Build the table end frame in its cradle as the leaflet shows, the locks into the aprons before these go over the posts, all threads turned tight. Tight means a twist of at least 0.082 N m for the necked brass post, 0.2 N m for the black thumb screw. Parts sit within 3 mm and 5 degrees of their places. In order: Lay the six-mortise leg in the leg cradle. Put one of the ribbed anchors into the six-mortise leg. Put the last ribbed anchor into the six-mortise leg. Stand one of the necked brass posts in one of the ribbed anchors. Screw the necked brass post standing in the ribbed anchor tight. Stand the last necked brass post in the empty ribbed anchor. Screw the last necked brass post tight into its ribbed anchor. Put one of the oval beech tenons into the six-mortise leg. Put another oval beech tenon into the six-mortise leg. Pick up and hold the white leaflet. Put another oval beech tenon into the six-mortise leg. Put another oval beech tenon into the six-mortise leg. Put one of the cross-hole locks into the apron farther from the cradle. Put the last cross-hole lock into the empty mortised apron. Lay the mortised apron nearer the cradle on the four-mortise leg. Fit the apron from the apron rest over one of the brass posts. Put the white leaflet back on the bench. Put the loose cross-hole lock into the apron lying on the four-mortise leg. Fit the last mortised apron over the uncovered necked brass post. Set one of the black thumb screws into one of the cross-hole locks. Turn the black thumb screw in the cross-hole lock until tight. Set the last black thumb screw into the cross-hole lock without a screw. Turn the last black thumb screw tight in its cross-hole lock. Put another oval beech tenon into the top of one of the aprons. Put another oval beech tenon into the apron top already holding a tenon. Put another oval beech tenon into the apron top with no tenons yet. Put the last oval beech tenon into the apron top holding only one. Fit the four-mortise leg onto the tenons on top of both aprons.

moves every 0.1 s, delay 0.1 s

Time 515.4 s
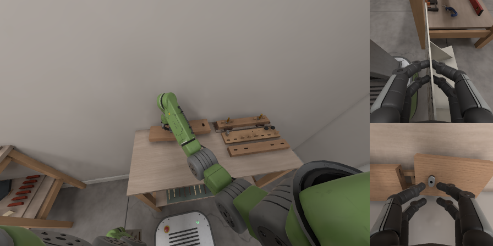C548 R479648377496597523402501482021t519481647i518518647m482519647r482481647e519614301 L421756200510571430401502488000t518503645i518491645m482492645r482504645e456647234

hold
hold
hold
R514492501499501502500t500498500i500502500m500502500r500498500
R529487503498502504500
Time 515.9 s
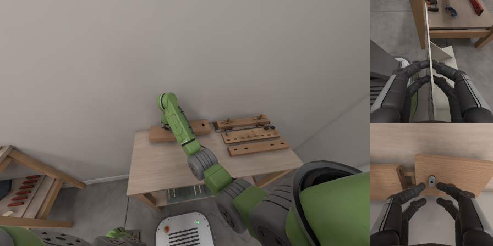C548 R479648377496597523402500481021t519481647i518519647m482519647r482481647e519614301 L421756200510571430401502488000t518503645i518491645m482492645r482504645e456647234

R548488505498502505500
R560494506498502505500 Lt500474483m500537474r500468478
R567497506499503503500
R568498506
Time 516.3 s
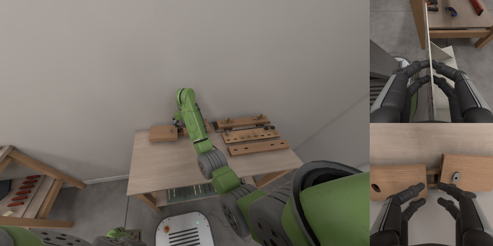C548 R499644380490597521401493485025t519480647i518520647m482521647r482479647e529616302 L421756200510571430401502488000t518503645i518491645m482491645r482504645e456647234

R568499505500503499500
R567500503501503498500
R567502500501503498500
R567503497501503498500
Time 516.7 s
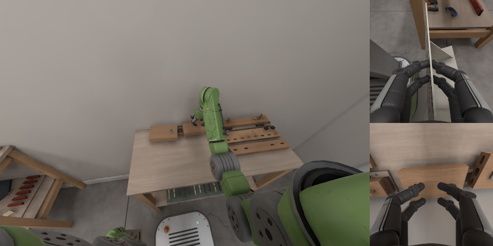C548 R527644382491597522401494488025t519479647i518520647m482521647r482479647e541617300 L421755200510571430401502488000t519503645i518491645m482491645r482504645e456647234

R567503495501503498500
R567503493501502498500
R565504491501501497500
R561504490501501497500
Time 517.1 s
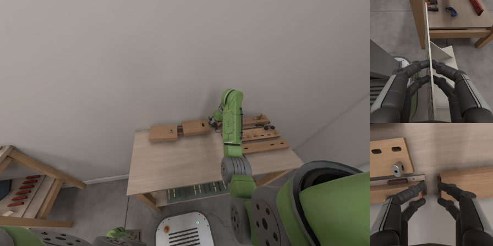C548 R554646381494597524400496491025t519479647i518520647m482521647r482479647e551619297 L421755200510571430401502488000t519503645i518491645m482491645r482504645e456647234

R546509492500501497500
R529511495500500497500
R512509498
R504503499
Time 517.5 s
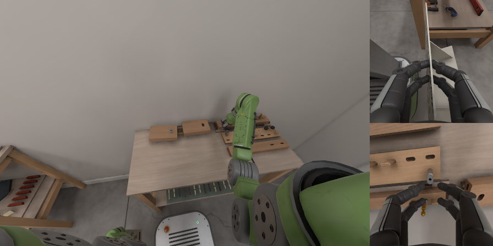C548 R571650378497597525400499491025t519479647i518520647m482521647r482479647e558621295 L420755200510571430401501488000t519503645i518491645m482491645r482504645e455647234

hold
hold
hold
hold
R499500499
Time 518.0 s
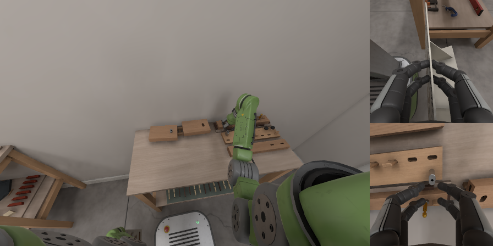C548 R571650378497597525400500492025t519479647i518520647m482521647r482479647e558621295 L420755200510571430401502488000t519503645i518491645m482491645r482504645e456647234

hold
hold
hold
R500506499500501500500
R499513498499503499500e498504497
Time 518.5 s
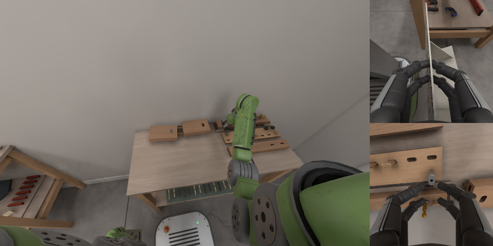C548 R571650378498597525400500492025t519479647i518520647m482521647r482479647e558621294 L421755200510571430401502488000t519503645i518491645m482491645r482504645e456647234

R499515498e497505496
R499513499500501500500e499504496
R500508499e500503497
hold
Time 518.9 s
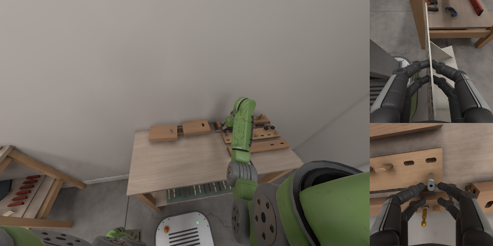C548 R571656378499597524400500494025t519479647i518520647m482521647r482479647e557623293 L421756200510571430401502488000t519503645i518491645m482491645r482504645e456647234

hold
hold
R500499499t500505500i500495500m500495500r500505500
hold
Rt500505500i500495500m500495500r500505500
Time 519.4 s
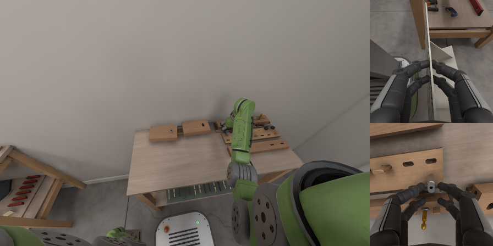C548 R571657378499597524400500494024t519480647i518520647m482520647r482480647e557623293 L421756200510571430401502488000t519503645i518491645m482491645r482504645e455647234

Rt500505500i500495500m500495500r500505500
Rt500505500i500495500m500495500r500505500
Rt499500500i500499500m500495500r500505500
Rm500495500r500505500
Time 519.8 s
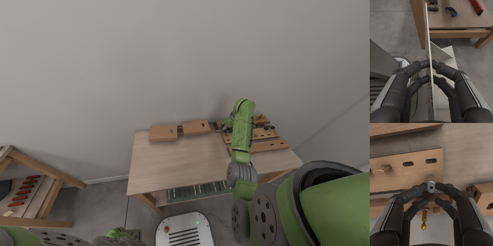C548 R571656378499597524400500494013t519486647i518515647m482514647r482486647e557623293 L420755200510571430401502488000t519503645i518491645m482491645r482504645e455647234

Rt500499499m500495500r500505500
Rm500495500r500506500
Rm500495500r500506500
Rt500511496i500483493m500486493r500514493
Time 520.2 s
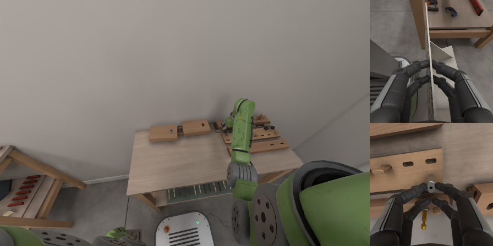C548 R571657378499597524400500494015t518484647i518515647m482508647r482492647e557623293 L421756200510571430401502488000t519503645i518491645m482491645r482504645e456647234

Rt500522490i500469483m500472482r500528482
Rt500530483i500459473m500462471r500537470
Ri500461474m500464472r500536472
R500498499i500460474m500464473
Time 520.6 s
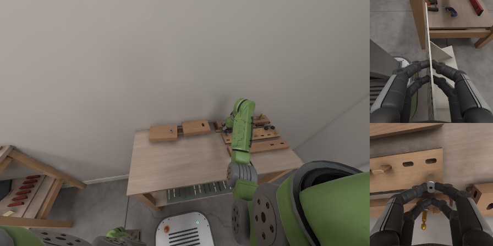C548 R571657378499597524400500494010t519487646i518512646m482505645r482495645e557623293 L420755200510571430401502488000t519503645i518491645m482491645r482504645e455647234

R500496499
R500493499
R500490499
R494484502
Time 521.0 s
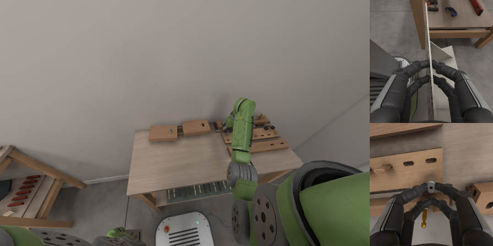C548 R571655378499597524400500494009t519487646i518513646m482505645r482496645e557623293 L421755200510571430401502488000t519503645i518491645m482491645r482504645e455647234

R485477508501499501500
R471475514502498502500
R459478518501497502500
R451483520501496501500
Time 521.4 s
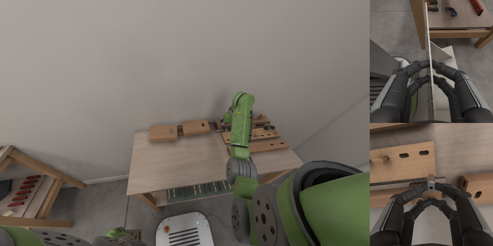C548 R565648381497597525400499493009t519487646i518513646m482505645r482496645e556619297 L420755200510571430401501488000t519503645i518491645m482491645r482504645e455647234

R448486519501495501500
R448491517500495501500
R449495514499495500500
R459501510499496498500
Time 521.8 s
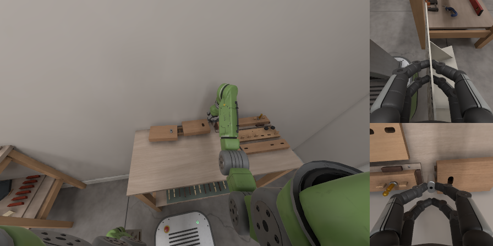C548 R544642389495597525401498487009t519487646i518513646m482505645r482496645e548615304 L421756200510571430401502488000t519503645i518491645m482491645r482504645e456647234

R474508506499497498500
R488510502
R496505500
R500500499501500500500
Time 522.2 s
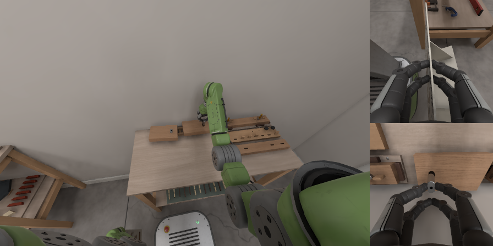C548 R532645392496597523402500483009t519487646i518513646m482505645r482496645e543613307 L421756200510571430401502488000t519503645i518491645m482491645r482504645e456647234

hold
hold
R501502499501498501500
R501504499501497501500
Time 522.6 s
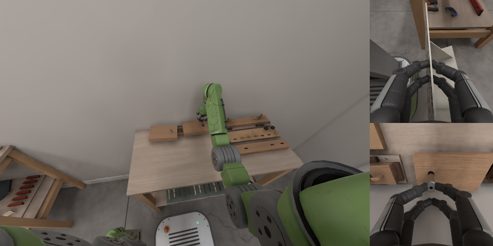C548 R531645392496597524402500483009t519487646i518513646m482505645r482496645e542614307 L421756200510571430401502488000t519503645i518491645m482491645r482504645e456647234

R501505498501498501500
R501505498
R501505499
R501505499
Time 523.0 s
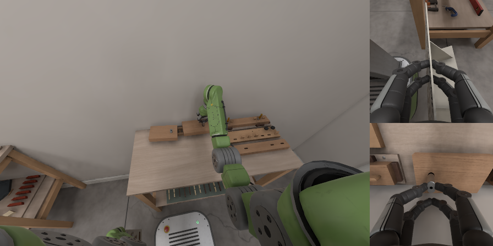C548 R531647392494597524402499480009t519487646i518513646m482505645r482496645e543616306 L421756200510571430401502488000t519503645i518491645m482491645r482504645e456647234

R501505499
R501506499
hold
hold
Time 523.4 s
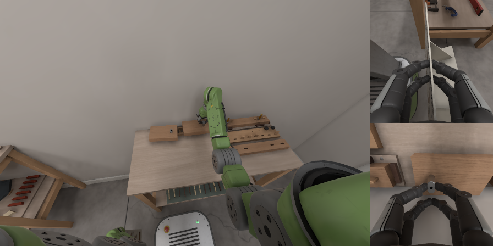C548 R532650392494597525402499480009t519488646i518513646m482505645r482496645e543617305 L421756200510571430401502488000t519503645i518491645m482491645r482504645e456647234

hold
hold
hold
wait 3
R501503499
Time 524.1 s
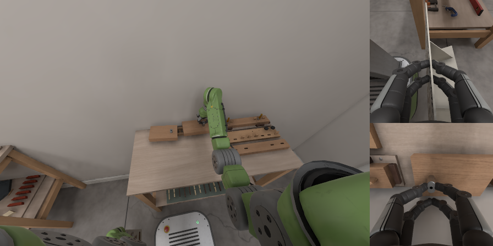C548 R532650392494597525402499480009t519488646i518513646m482505645r482496645e543617305 L421756200510571430401502488000t519503645i518491645m482491645r482504645e456647234

R501507499
R501508499
R501505499
R502503497
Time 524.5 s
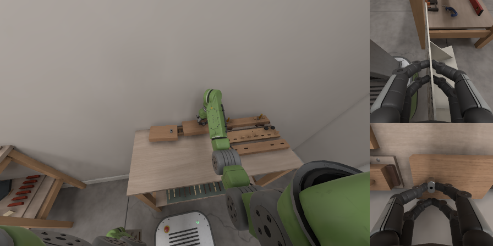C548 R532653392494597525402499480009t519488645i518513646m482505645r482496645e543618305 L421756200510571430401502488000t519503645i518491645m482491645r482504645e456647234

R502501494
R502500490
R502500488
R502500488
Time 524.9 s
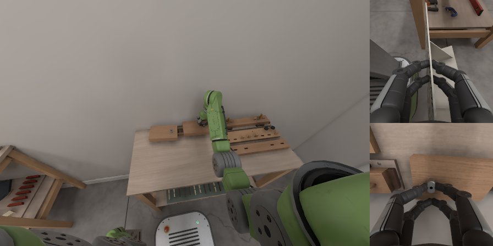C548 R532653390494597525402499480009t519488645i518513646m482505645r482496645e544619303 L421756200510571430401502488000t519503645i518491645m482491645r482504645e456647234

R502500489
R502500491
R501500493
hold
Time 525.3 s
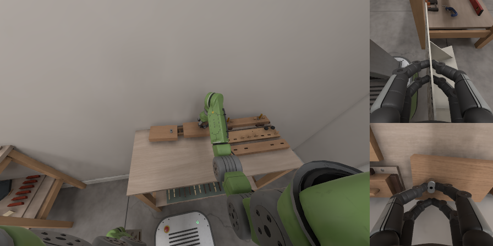C548 R533653386494597525402499480009t519488645i518513646m482505645r482496645e544621300 L421756200510571430401502488000t519503645i518491645m482491645r482504645e456647234

hold
R501500499
hold
Rt500522489i500468482m500471481r500528481
Rt500508497i500488496m500489495r500511495
Rt500499500i500500501m500501500r500499500
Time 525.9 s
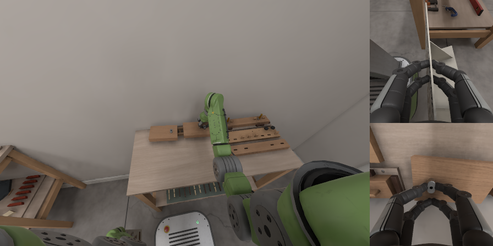C548 R533653386494597525402499480010t519487646i518513646m482505645r482495645e544621299 L421756200510571430401502488000t519503645i518491645m482491645r482504645e456647234

Rt500499500i500501500
Rt500499500i500502500m500501500r500499500
Rt500498499i500502499m500501499r500499499
Rt500495500i500505500m500506500r500494500
Rt500493500i500506500m500510500r500489500
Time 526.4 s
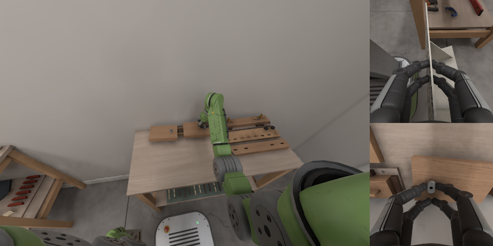C548 R533653386494597525402499480014t519485646i518515646m482508646r482493646e544621299 L421756200510571430401502488000t519503645i518491645m482491645r482504645e456647234

Rt500493501i500507501m500510501r500490501
Rt499493501i500506501r500493501
R500499499
R500497499t500499500i500501500
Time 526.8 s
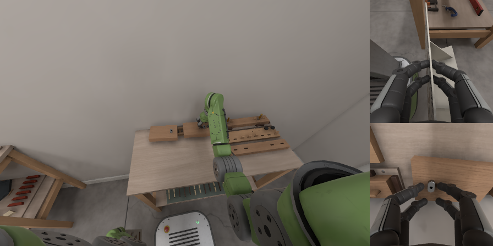C548 R533653386494597525402499480026t519478646i518520646m482517646r482483646e544621299 L421756200510571430401502488000t519503645i518491645m482491645r482504645e456647234

R500493499t500507498i500490497m500491497r500509497
R501488500t500517495i500477491m500479491r500521491
R500485499t500524490i500467484m500468483r500532483
R500489499t500498502i500506503m500509503r500491503
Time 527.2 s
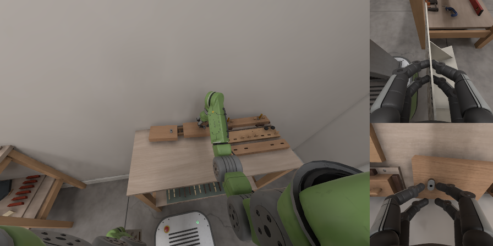C548 R533651386494597525402499480014t518483644i518513644m482510644r482490644e544620300 L421755200510571430401502488000t519503645i518491645m482491645r482504645e456647234

hold
hold
hold
R499499498504510498500t500497501i500505501m500504501r500496501
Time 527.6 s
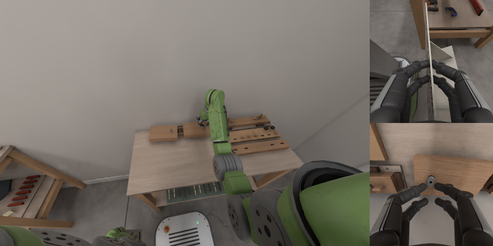C548 R533648386494597525402499480018t518482646i518516646m482517646r482483646e544619300 L421756200510571430401502488000t519503645i518491645m482491645r482504645e456647234

R497497496507521496500t500492500i500509500m500508500r500492500
R495496494509533498500t500487500i500514500m500513500r500487500
R495494493509540501500t500483500i500517500m500517500r500483500
R496495492501542507500t500482500i500518500m500519500r500481500
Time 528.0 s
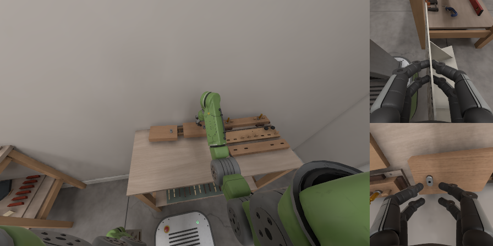C548 R532647385505594532400503507035t518474647i518525647m482524647r482476647e541622297 L421755200510571430401502488000t519503645i518491645m482491645r482504645e456647234

R496496493493542511500t500482500i500519500m500519500r500481500
R495502492494542506500t500482500i500519500m500519500r500481500
R494508490500543497500t500482500i500519500m500519500r500481500
R494509489508543492500t500485500i500518500m500518500r500482500
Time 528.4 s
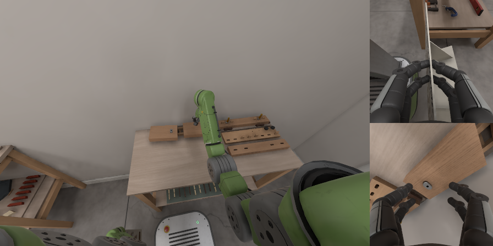C548 R530646382514596524422496562079t518452647i518547647m482547647r482453647e538620300 L421756200510571430401502488000t519503645i518491645m482491645r482504645e456647234

R494504492512542492500t500489499r500488499
R494501500506540500500
R493498507497535510500t500497500
R496496511492524516500e504467531 Le500501500
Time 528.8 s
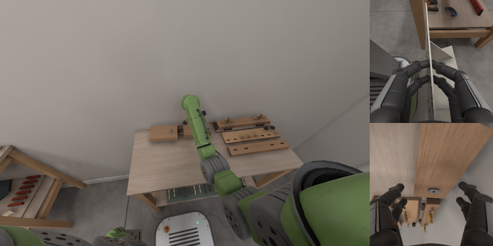C548 R528649379534592519470491595112t518436646i518564647m482564647r482436647e532621301 L421756200510571430401502488000t519503645i518491645m482491645r482504645e456647234

R498496509491512516500e509470524
R500496503494504511500t500501500e507482513
hold
hold
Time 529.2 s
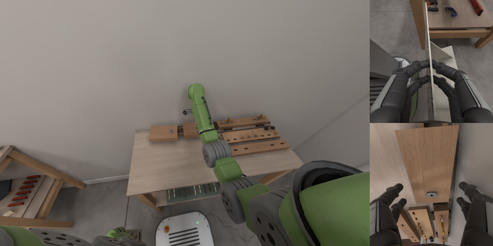C549 R526648382519598501495500600114t518435647i518564647m482564647r482436646e533610310 L421756200510571430401502488000t519503645i518491645m482491645r482504645e455647234

hold
R499506500500498500500
R499514500500497500500e500504498 Le500501500
R499520499
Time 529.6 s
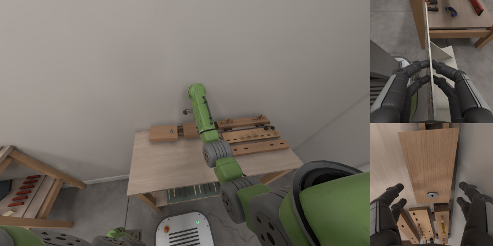C548 R526649382518598501494500600113t518436647i518564647m482564647r482436646e534610310 L421756200510571430401502488000t519503645i518491645m482491645r482504645e455647234

R499523499500498500500
R500519499
R500514499
hold
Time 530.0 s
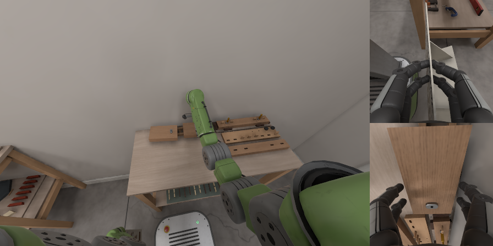C548 R525658382518598501491501600113t518436647i518564647m482564647r482436646e534614309 L421756200510571430401502488000t519503645i518491645m482491645r482504645e455647234

R501502499
hold
hold
Rt500503500i500499499m500498499r500503500
Rt500505500i500496499m500496499r500505500
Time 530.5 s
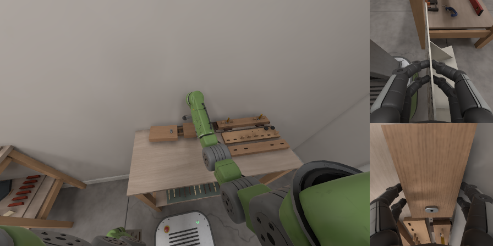C548 R525660382518598502491500600113t518436647i518564647m482564647r482436646e534615309 L421756200510571430401502488000t519503645i518491645m482491645r482504645e455647234

Rm500496500r500505500
Rt500503500i500495500m500495500r500505500
Ri500494500m500494500r500506500
Rt500502500i500494500r500501500
Rt500499500i500498500m500498500r500503500
Rt500512501i500480501m500480501r500521501
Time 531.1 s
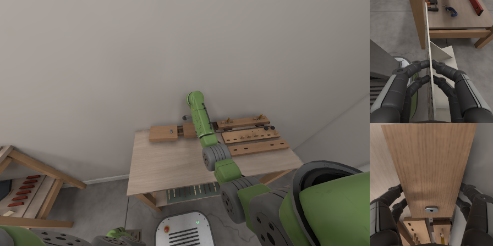C548 R525660382518598502491500600102t518440646i518558646m482558646r482441646e534615309 L421756200510571430401502488000t519503645i518491645m482491645r482504645e455647234

Rt500526500i500462498m500462498r500541497
Rt500535498i500449493m500449493r500553492
hold
R500497499r500552492 Li499536474r499468478
R500495499
R501491499
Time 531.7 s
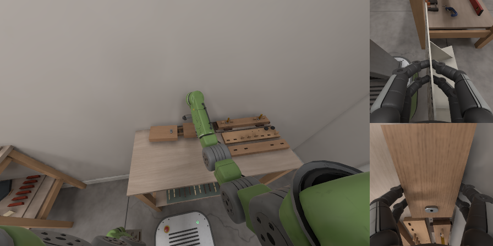C548 R525659382518598501491500600097t518443647i518556646m482556647r482443646e534615308 L421756200510571430401502488000t519503645i518491645m482491645r482504645e455647234

R501486498501500498500
R501477496503498487500
R500469492505495474500
R503466488506490463500
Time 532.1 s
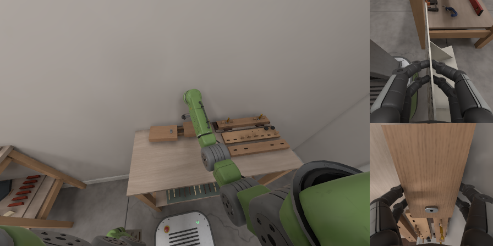C549 R526653381529596505489499599097t518443647i518556646m482556647r482443646e532613308 L420756200510571430401501488000t519503645i518491645m482491645r482504645e455647234

R508466486505486457500
R514466485500483455500
R517465485496483455500
R518465486491484456500
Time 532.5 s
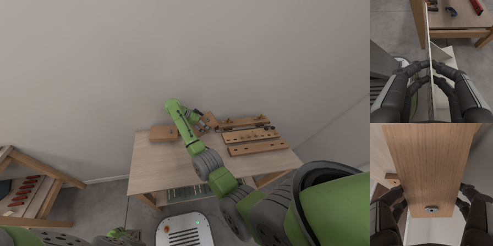C548 R531639377574564520469506595097t518443647i518556646m482556647r482443646e524612299 L421756200510571430401502488000t519503645i518491645m482491645r482504645e456647234

R517466487486486456500e499502482 Le500501500
R515466488482489457500e502501485
R513467488479492457500e505503486 Le502502500
R511469489477496458500
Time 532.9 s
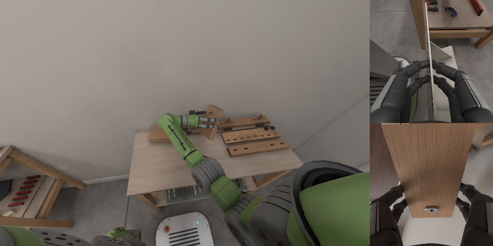C548 R538624372594516529467545583097t518443647i518556646m482556647r482443646e523614291 L421756200510571430401502488000t519503645i518491645m482491645r482504645e455647234

R510472490475499459500
R509474491474503461500
R509478491474507462500
R507481492473511463500
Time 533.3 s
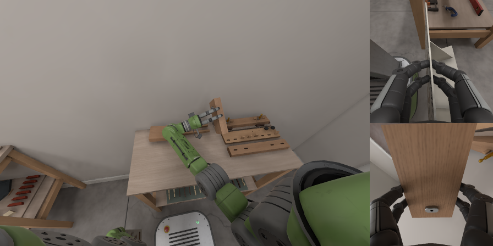C548 R542611369591473532504581558097t518443647i518556646m482556647r482443646e527616286 L421756200510571430401502488000t519503645i518491645m482491645r482504645e456647234

R506482494473514464500
R506484495474517465500
R507487495474520466500
R507489496475523467500e513504495
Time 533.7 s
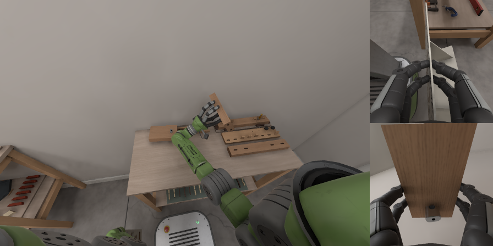C548 R543604367575442531555581519097t518443647i518556646m482556647r482443646e532618282 L421756200510571430401502488000t519503645i518491645m482491645r482504645e456647234

R507490496476525468500e513504495
R507491497478527469500e513504495
R508493498479529470500e513505495
R509493499481531470500e513505496
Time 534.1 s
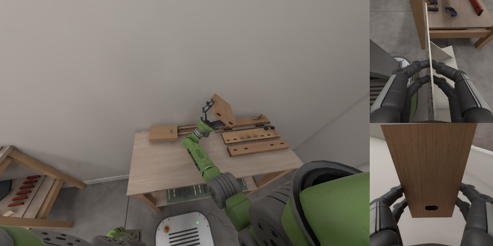C548 R545600366554422530583546470097t518443647i518556646m482556647r482443646e537621280 L421756200510571430401502488000t519503645i518491645m482491645r482504645e455647234

R509493500482532471500e513504495
R509493500484533472500e512504495
R509493500487532474500e511503496
R506496499492521483500e507502497
